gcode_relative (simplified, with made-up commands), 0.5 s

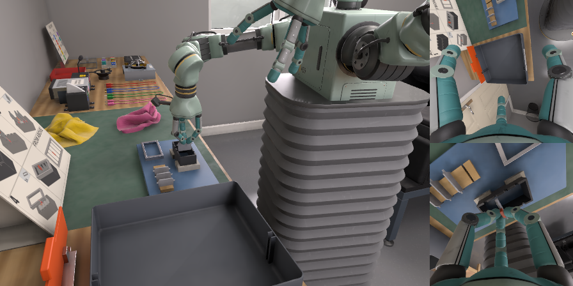R 458 -38 100, 3 -12 -99, -73 -68 6, 4, tips 0 -9 146, 12 6 148, -7 3 145. L 307 249 394, 40 -16 -90, -85 -43 -30, 142, tips 0 82 147, 71 -41 147, -71 -41 147. Base. Camera 489 844 513, -12 -89 -44, -99 13 1

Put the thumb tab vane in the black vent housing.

T1 G91 G1 X-0.5 Y0.3 Z-16.4 A0.0 B0.0 C0.0 S0.0
T1 M100 (thumb) 0.0 -1.5 0.3
T1 M100 (index) 1.3 1.2 0.1
T1 M100 (middle) -1.2 0.2 0.0
